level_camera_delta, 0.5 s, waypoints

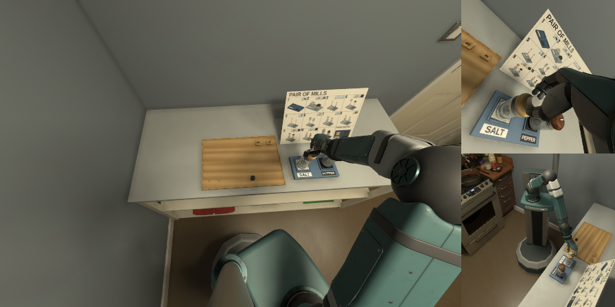R 387 702 389, 12 99 -2, 20 -1 98, 29, tips 15 25 125, 24 69 125, 6 68 125. Base. Head 62 62. Camera 885, 0 88 47, 100 0 0

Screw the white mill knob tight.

R497501499500448455499t500501500i500499500m500500500 B500500500
